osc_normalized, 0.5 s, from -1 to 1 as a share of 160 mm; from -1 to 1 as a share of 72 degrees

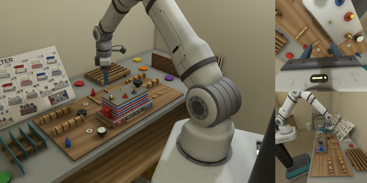R 563 -324 171, 0 -1 -100, -51 86 0, 62. Base. Camera 55 580 703, 31 -81 -50, -93 -36 1

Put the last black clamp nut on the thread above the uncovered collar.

[0.275, 0.298, -0.183, -0.001, 0.003, 0.274, -0.16, 0.000, 0.000, 0.000]
